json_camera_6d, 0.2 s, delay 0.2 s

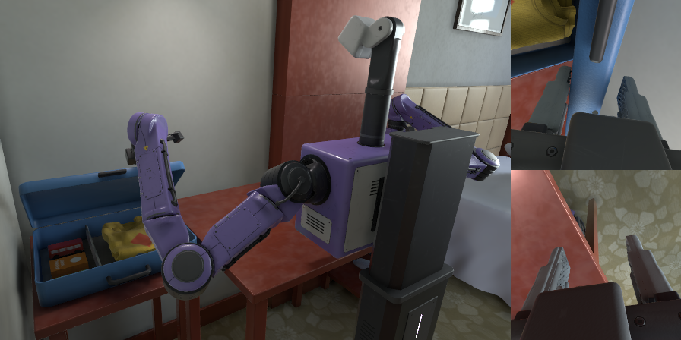R 546 -48 1319, -4 95 32, 93 -8 35, 60. L -318 1 928, -34 44 83, -36 -88 32, 50. Base. Camera 587, 4 -95 -32
{"right": {"position": [0.546, -0.048, 1.319], "rotation": [-0.359, -0.313, 0.879, 0.932, -0.081, 0.352], "gripper": 0.060}, "left": {"position": [-0.318, 0.001, 0.928], "rotation": [-0.866, 0.192, -0.462, -0.364, -0.875, 0.319], "gripper": 0.050}, "base": [0.000, 0.000, 0.000]}

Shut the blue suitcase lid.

{"right": {"position": [0.546, -0.048, 1.319], "rotation": [-0.359, -0.313, 0.879, 0.932, -0.082, 0.352], "gripper": 0.060}, "left": {"position": [-0.307, 0.049, 0.913], "rotation": [-0.909, 0.232, -0.346, -0.328, -0.912, 0.248], "gripper": 0.050}, "base": [0.000, 0.000, 0.000]}
